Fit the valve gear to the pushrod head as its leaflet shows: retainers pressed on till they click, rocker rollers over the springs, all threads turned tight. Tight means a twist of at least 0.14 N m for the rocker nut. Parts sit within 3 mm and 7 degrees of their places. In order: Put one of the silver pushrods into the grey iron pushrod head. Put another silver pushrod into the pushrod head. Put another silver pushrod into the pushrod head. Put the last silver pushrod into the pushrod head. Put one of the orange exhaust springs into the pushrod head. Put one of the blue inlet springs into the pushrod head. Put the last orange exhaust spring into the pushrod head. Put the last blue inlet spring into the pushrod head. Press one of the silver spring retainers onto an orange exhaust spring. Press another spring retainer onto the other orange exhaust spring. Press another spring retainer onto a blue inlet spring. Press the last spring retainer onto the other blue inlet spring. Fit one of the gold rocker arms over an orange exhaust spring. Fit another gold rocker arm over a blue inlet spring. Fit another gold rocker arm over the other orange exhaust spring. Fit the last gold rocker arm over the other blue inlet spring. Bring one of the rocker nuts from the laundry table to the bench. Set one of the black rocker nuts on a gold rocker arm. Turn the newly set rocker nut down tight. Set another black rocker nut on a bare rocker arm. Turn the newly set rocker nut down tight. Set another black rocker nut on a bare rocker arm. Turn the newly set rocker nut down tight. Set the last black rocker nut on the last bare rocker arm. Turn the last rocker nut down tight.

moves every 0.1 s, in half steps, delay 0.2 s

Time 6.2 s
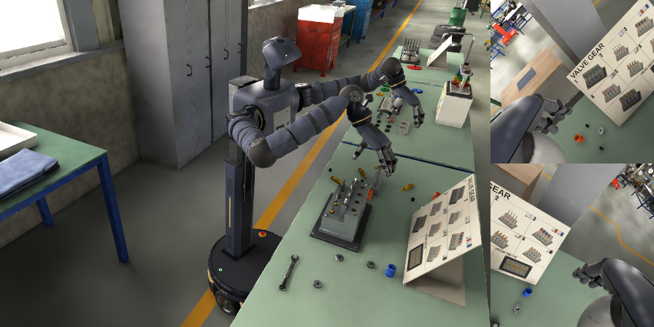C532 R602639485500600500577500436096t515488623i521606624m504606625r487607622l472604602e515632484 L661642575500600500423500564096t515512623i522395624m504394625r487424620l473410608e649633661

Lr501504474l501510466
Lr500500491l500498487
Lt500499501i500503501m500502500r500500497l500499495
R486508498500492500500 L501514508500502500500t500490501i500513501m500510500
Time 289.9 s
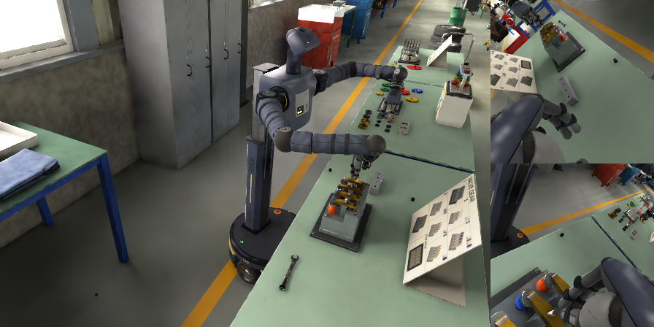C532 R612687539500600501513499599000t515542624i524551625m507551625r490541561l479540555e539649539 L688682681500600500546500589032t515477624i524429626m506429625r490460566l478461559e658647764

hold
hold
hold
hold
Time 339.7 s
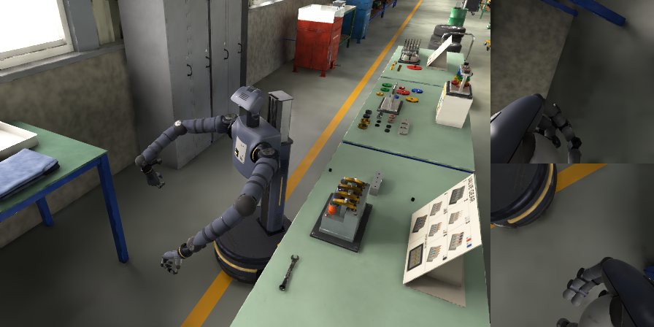C532 R371819714523560576523573435023t515527624i523566626m507566626r490540566l479539559e403736737 L414829536471587459582500443004t518470607i519445608m506456567r490459560l479460554e504731543

R500478500e500476498 L502478500e500478500
R500470500e500470498 L502472500e498470500
R500464500e500464500 L500466500e498464500
R500456500e500460502 L498456500e502458498
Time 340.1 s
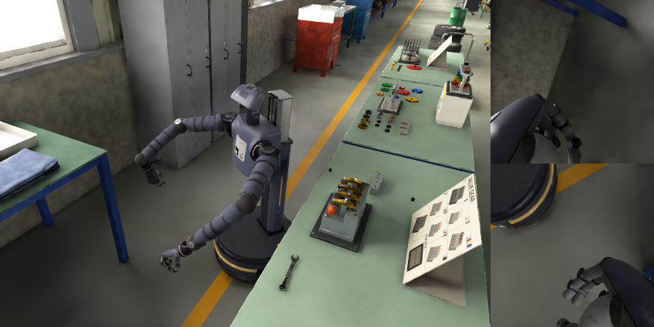C532 R370815714523560576523573435023t515527624i523566626m507566626r490540566l479539559e403733737 L414825536471587459582500443004t518470607i519445608m506456567r490459560l479460554e504729543

R500450500e500456504 L500448502e504454498
R500452500e500456502 L502450500e502454498
R500458500e500460500 L500460500e500458500
R500462500e500462500 L500464500e498462500
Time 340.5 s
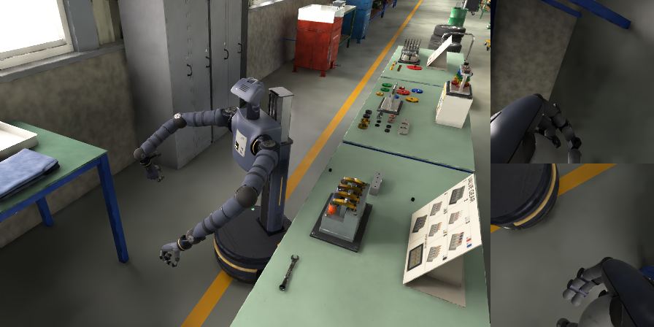C532 R370805713523560576523573435023t515527624i523566626m507566626r490540566l479539559e403725737 L414815536471587459582500443004t518470607i519445608m506456567r490459560l479460554e504720543

R500464500e500464500 L500464500e500464500
R502462500e500462500 L500460500e500462500
R502458500e500460500 L500458500e500458500
R500456500e500458500 L500456500e500458500
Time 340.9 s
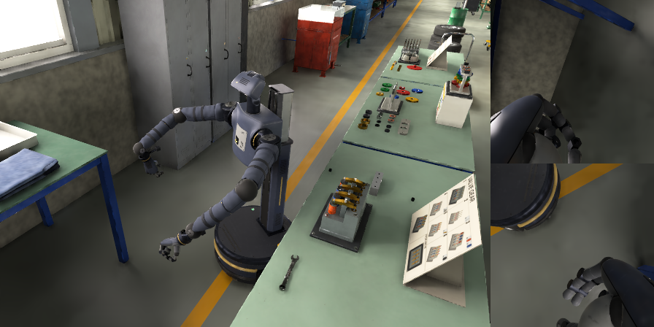C532 R370797713523560576523573435023t515527624i523566626m507566626r490540566l479539559e403716737 L414807536471587459582500443004t518470607i519445608m506456567r490459560l479460554e504711543

R500460500e500460500 L500460500e500460500
R500462500e500462500 L500462500e500462500
R500464500e500462500 L500464500e500462500
R500466500e500466498 L500466500e500466500
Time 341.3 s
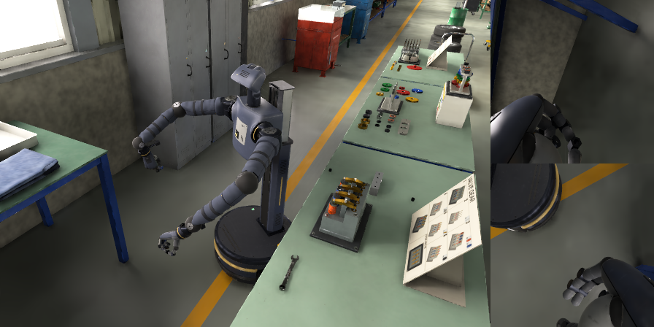C532 R370787713523560576523573435023t515527624i523566626m507566626r490540566l479539559e403705738 L414797536471587459582500443004t518470607i519445608m506456567r490459560l479460554e504700543

R500462500e500464500 L500462502e500462500
R500460500e500460500 L500460500e500460500
R500460500e500462500 L500460500e500462500
R500462500e500462500 L500462500e500462500
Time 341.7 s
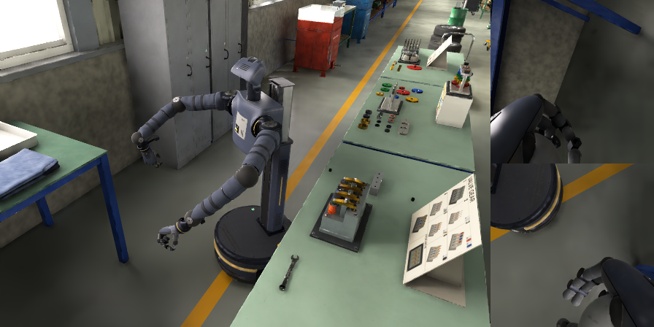C532 R370779713523560576523573435023t515527624i523566626m507566626r490540566l479539559e403699737 L414789536471587459582500443004t518470607i519445608m506456567r490459560l479460554e504693543

R500464502e500464500 L500464500e500464500
R500464500e500464500 L500464500e500464500
R502466500e500464500 L500464500e500464500
R500466500e500464500 L500464500e500464500
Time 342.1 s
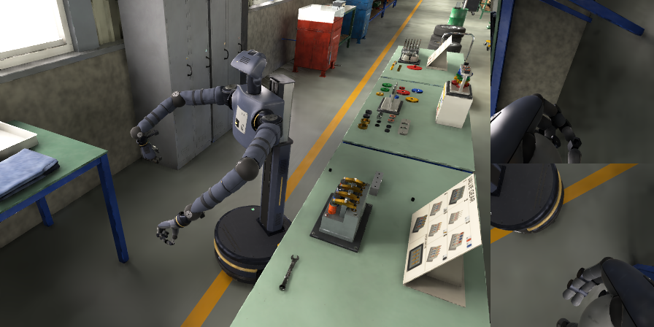C532 R370771713523560576523573435023t515527624i523566626m507566626r490540566l479539559e403690737 L414781536471587459582500443004t518470607i519445608m506456567r490459560l479460554e504685543

R500466500e500468500 L500466500e500466500
R500466500e500468500 L500468502e500468500
R500466500e500466500 L500466500e502464502
R500464500e500464500 L500464500e500464500
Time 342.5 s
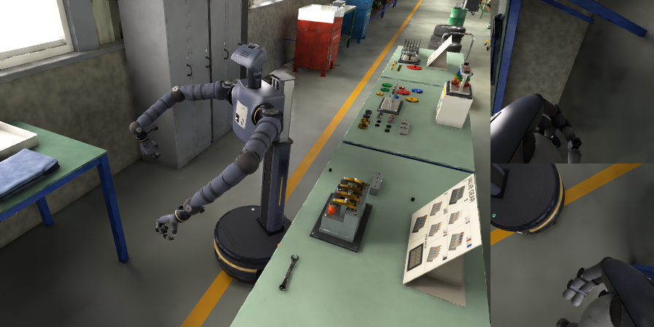C532 R370764713523560576523573435023t515527624i523566626m507566626r490540566l479539559e403682737 L414773536471587459582500443004t518470607i519445608m506456567r490459560l479460554e504677543

R502466500e500466500 L500464500e500464500
R500466500e500464500 L500464500e500464500
R500468500e500468500 L500468500e500468500
R500468500e500470500 L500470500e500470500
